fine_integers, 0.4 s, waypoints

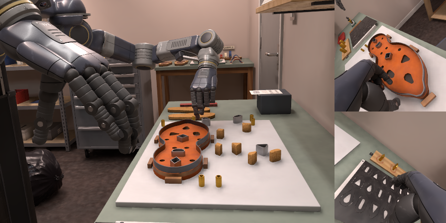R 418 -442 214, 0 0 -100, 100 0 0, 96, tips 15 -12 123, 21 106 124, 4 106 125, -13 107 122, -28 104 102. L 485 195 75, 0 -1 -100, 16 99 -1, 19, tips 15 -23 124, 15 -71 126, 6 -43 74, -10 -40 66, -21 -39 59. Base. Camera 593 -780 331, -20 95 -24, 98 20 -6
41774,-44231,21449,-22189,-22188,9,9600,1495,-1202,12307,2111,10563,12425,395,10631,12533,-1255,10666,12163,-2815,10435,10224,48543,19520,7487,2459,31313,-80,1891,1515,-2324,12450,1488,-7107,12588,611,-4323,7392,-990,-4027,6576,-2149,-3866,5921,0,0,0

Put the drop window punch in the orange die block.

41783,-44235,21485,-22184,-22182,6,9600,1492,-1200,12307,2112,10562,12425,393,10631,12533,-1256,10666,12164,-2815,10434,10224,49450,26820,6637,3747,31191,-65,1885,1525,-2305,12452,1465,-7059,12583,575,-4350,7375,-998,-4060,6526,-2099,-3877,5865,-15,21,2
